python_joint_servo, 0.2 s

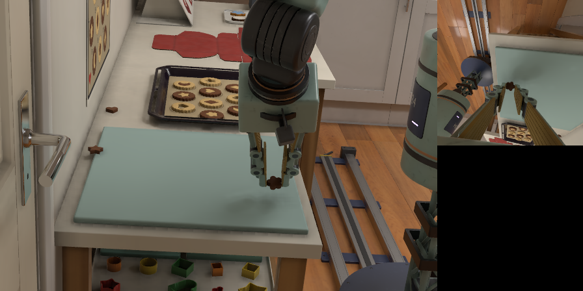R joints -51 55 93 -16 62 -26, 528 486 870, -11 -51 -85, 99 -7 -9, 26. Torso joints 160. Camera 685 1638 1399, -4 -92 -39, -100 2 7
arm.servo_j([-0.889, 0.951, 1.616, -0.272, 1.089, -0.450])
arm.gripper.move(0.026)
torso.move(0.160)

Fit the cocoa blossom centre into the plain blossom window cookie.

arm.servo_j([-0.806, 0.906, 1.727, -0.230, 0.998, -0.463])
arm.gripper.move(0.024)
